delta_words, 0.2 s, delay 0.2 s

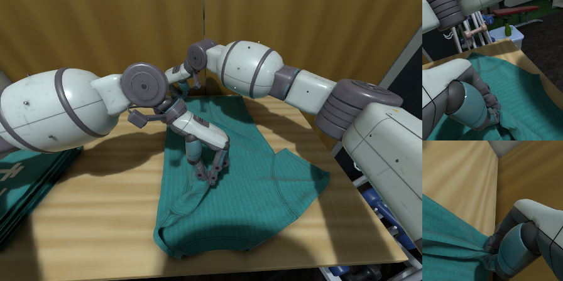R -145 387 699, -1 90 43, -98 -10 18, 1, tips 22 38 153, 30 59 153, 6 59 154. L -4 364 246, 2 95 -30, -100 0 -8, 0, tips 21 -45 154, 30 -63 155, 6 -60 154. Base. Head -3 44. Camera 431, 0 70 72, 100 0 0

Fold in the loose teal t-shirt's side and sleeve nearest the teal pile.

R right 7 down 10 tipaway 3 tipleft 1 close 1t502518495i499490496m500495497 L right 9 down 19 away 2 tipnear 2t502477492i499515494m500504498 B500500500
